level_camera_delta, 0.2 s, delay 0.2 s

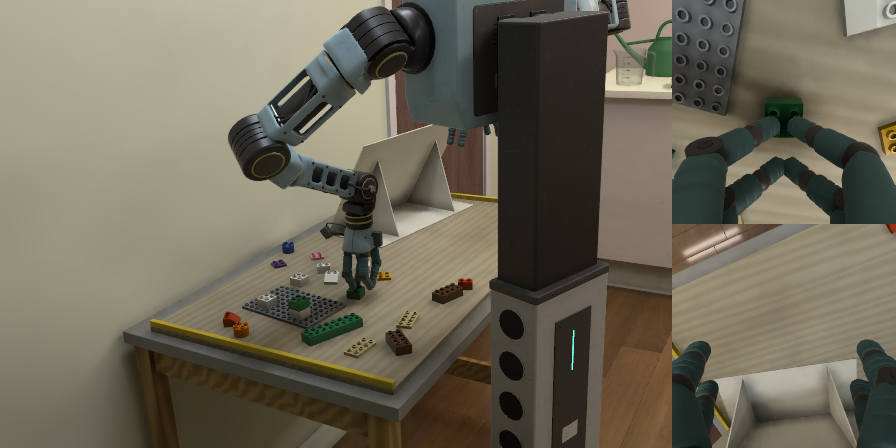R 315 417 1832, 0 100 0, -80 0 -60, 112, tips 19 -66 131, 19 66 131, -19 66 131, -19 -66 131. L 15 658 1520, 0 100 0, 41 0 91, 5, tips 19 10 130, 19 -11 130, -19 -5 128, -19 6 128. Base. Camera 1465, -2 32 95, 100 7 0

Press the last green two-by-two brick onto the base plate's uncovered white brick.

R500500500 L490470499500485500495t500495499i500509497m500502500r500498500 B500500500
